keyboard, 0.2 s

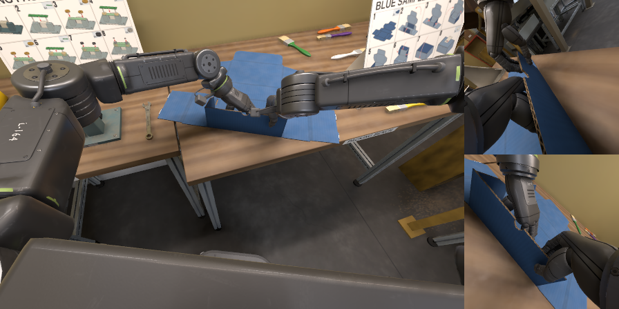R 109 410 374, 0 100 0, -3 0 100, 4, tips 11 32 102, 17 50 104, 4 48 103, -11 50 102, -24 51 92. L 21 452 414, 1 100 0, -98 1 19, 66, tips 12 1 105, 18 -78 106, 4 -78 105, -10 -81 102, -23 -80 90. Base. Head 6 57. Camera 467, 0 84 54, 100 0 0

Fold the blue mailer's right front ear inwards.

R> s1 x4 thumb 0 4 -3 index 0 -3 -2 middle 0 -3 -1 ring 0 -2 0 little 0 -2 0 L> x15 thumb 0 2 0 index 0 -1 0
